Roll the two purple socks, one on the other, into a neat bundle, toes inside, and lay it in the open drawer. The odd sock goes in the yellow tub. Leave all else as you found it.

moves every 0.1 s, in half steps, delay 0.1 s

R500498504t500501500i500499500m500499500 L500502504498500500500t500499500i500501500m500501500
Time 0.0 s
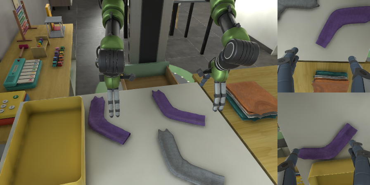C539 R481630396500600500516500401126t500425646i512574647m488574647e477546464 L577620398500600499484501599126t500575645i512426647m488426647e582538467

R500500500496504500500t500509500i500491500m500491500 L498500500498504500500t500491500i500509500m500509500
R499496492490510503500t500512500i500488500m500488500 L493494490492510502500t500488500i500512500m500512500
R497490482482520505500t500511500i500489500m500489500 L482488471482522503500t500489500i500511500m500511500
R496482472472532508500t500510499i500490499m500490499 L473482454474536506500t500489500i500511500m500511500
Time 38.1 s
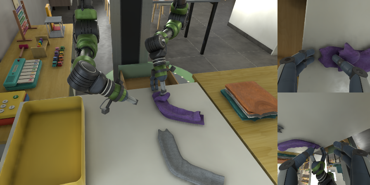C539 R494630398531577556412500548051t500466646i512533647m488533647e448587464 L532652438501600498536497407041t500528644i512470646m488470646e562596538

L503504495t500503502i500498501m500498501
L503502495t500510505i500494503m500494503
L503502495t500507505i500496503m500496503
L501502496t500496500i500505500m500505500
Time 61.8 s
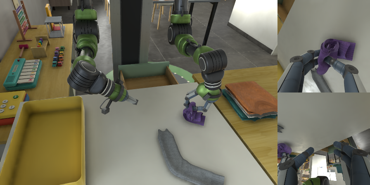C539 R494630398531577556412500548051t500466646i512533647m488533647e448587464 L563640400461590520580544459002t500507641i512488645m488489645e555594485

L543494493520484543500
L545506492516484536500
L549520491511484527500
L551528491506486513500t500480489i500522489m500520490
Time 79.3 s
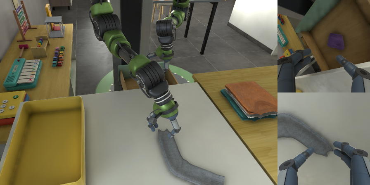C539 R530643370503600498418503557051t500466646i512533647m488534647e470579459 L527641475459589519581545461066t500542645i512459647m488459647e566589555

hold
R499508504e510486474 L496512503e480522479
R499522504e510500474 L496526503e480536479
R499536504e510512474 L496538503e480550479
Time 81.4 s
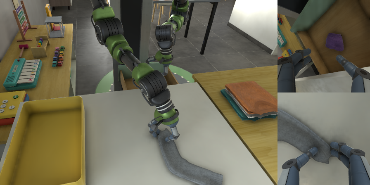C539 R531653370499600501418499557031t500476644i512525645m488525646e472582456 L527647475459589520581545461066t500542645i512459647m488459647e566595555

R504500501500500502500t500528488i500477493m500477492
R504498501t500527487i500477492m500477492
R504496501t500517492i500484494
R504498501t500508499i500491498m500491498
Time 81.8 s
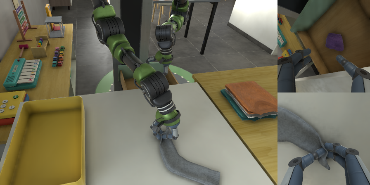C539 R532653370498600501418497557000t500497636i512509641m488509641e474580455 L527647475459589520581545461066t500542645i512459647m488459647e566595555

R504498501500500500500t500505500i500493499m500493499
R504498501t500505500
R504498501t500509497i500489496m500489496
R504496501500500502500t500516491i500483492m500483492
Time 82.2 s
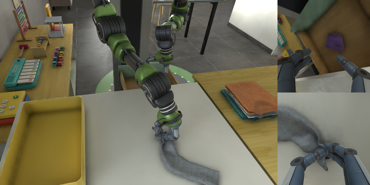C539 R533653369497600501418497557000t500497638i512509643m488508643e475579454 L527647475459589520581545461066t500542645i512459647m488459647e566595555

R504496501t500515492i500483493m500483493
R503496504t500510495i500487495m500487495
R501496504
R499496504500500498500t500517490i500482491m500482491
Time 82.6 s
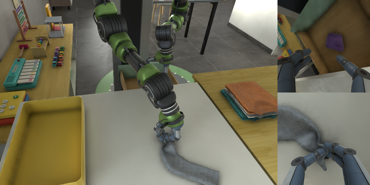C539 R534653368497600502418496557000t500497639i512508644m488508644e476577452 L527647475459589520581545461066t500542645i512459647m488459647e566595555

R497496505499500496500t500519488i500481490m500481490
R497496507497500496500i500480490
R497494507497500494500m500481490
R497486507495500495500
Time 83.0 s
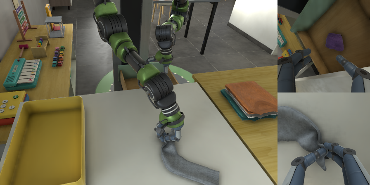C539 R535653368498600502418497558000t500497639i512508644m488507644e476576452 L527647475459589520580545461066t500542645i512459647m488459647e566595555

R495476507495500493500t500519488
R495456507492500491500
R495438505492500489500
R495438507492500489500
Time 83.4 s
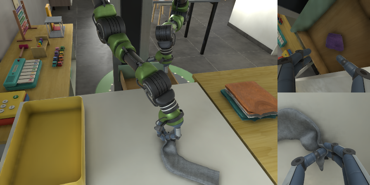C539 R535650368501600499418501558000t500497639i512508644m488507644e474580455 L527647475459589520580545461066t500542645i512459647m488459647e566595555

R497446505494500491500
R497464505
hold
R499492504
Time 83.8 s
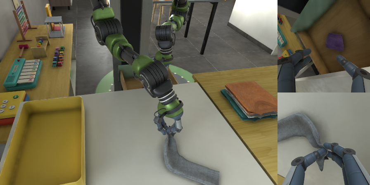C539 R535641368506600495419508558000t500497639i512508644m488507644e472583458 L527647475459589520581545461066t500542645i512459647m488459647e566595555

hold
hold
hold
R492488503498498498500
R486472502
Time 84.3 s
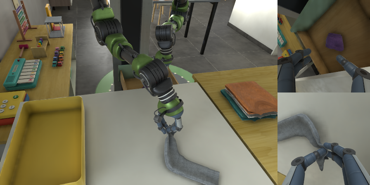C539 R535640368506600495419508558000t500497639i512508644m488507644e471584458 L527647475459589520581545461066t500542645i512459647m488459647e566595555

R478448500497500496500
R469422497497500494500
R459396495497500492500
R450378494495500493500
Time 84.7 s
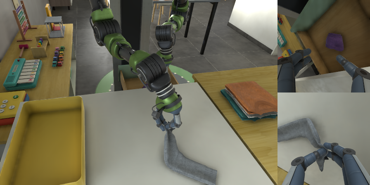C539 R532634367508600494419510557000t500497639i512508644m488507644e470585459 L527647475459589520580545461066t500542645i512459647m488459647e566595555

R444366493495500493500
R440362492495500493500
R431370490497502494500
R421382487497504496500
